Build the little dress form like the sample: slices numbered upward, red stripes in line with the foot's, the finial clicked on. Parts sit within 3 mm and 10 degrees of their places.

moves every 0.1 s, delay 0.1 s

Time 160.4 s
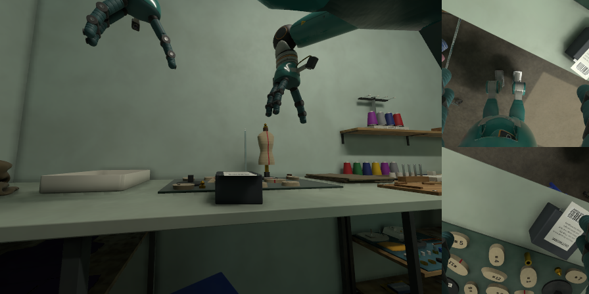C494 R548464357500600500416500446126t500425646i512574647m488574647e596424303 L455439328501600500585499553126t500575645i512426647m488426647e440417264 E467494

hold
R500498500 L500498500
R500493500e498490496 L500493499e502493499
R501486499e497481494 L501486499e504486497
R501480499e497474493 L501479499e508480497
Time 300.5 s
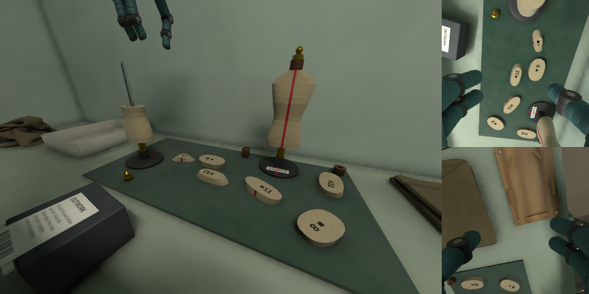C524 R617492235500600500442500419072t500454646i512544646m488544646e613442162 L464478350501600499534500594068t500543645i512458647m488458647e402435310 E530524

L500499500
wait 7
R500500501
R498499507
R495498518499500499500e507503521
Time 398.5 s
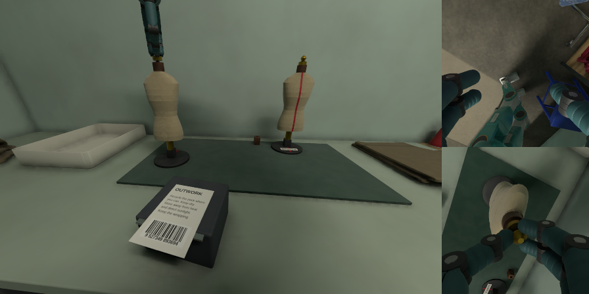C524 R458481368493598516466482592004t500490644i512511646m488511646e532445342 L393499156500600500456500590073t500546645i512456647m488456647e444451102 E448524

Rt500504499i500497499m500497499
Rt500499500i500501500m500501500
Rt500498500i500502500m500502500
Rt500496500i500503500m500503500
Rt500495500i500504500m500504500
Rt500489501i500509500m500509500
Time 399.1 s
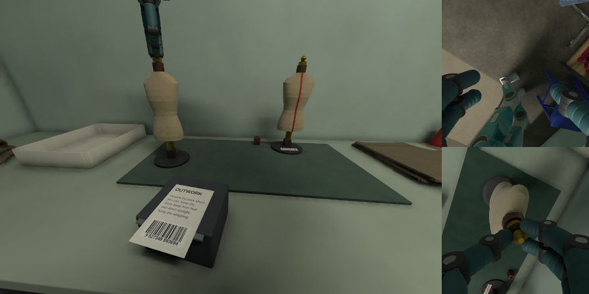C524 R458482368493598516466483592009t500488644i512514646m488514646e532445343 L393499156500600500456500590073t500546645i512456647m488456647e444451102 E448524

Rt500488501m500507500
Rt500492501i500505500m500504500
Rt500498500
R500498500
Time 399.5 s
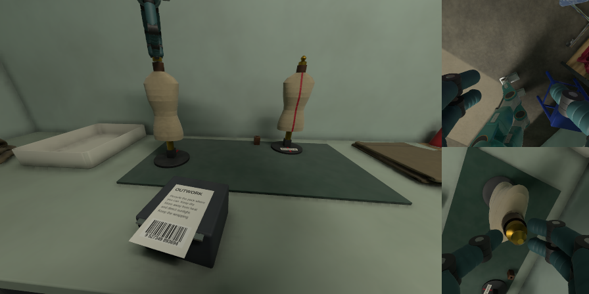C524 R458482368493598516466483592027t500477645i512521646m488521647e532445343 L393499156500600500456500590073t500546645i512456647m488456647e444451102 E448524

R500485500t500501500
R502473502
R514471512
R528477524
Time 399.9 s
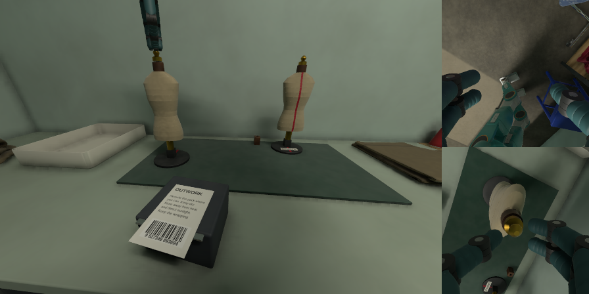C524 R459474369493598516465483592026t500478645i512521647m488521647e532442341 L393499156500600500456500590073t500546645i512456647m488456647e444451102 E448524

R538485533
R542492536
R541495535
R539495533
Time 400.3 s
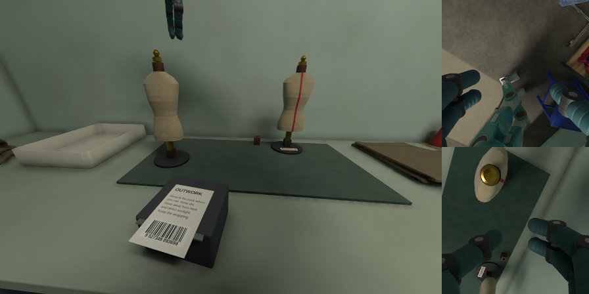C524 R475468382492598516466483592026t500478645i512521647m488521647e542441343 L393499156500600500456500590073t500546645i512456647m488456647e444451102 E448524

R531496526
R522498518
R511499509500500499500
hold
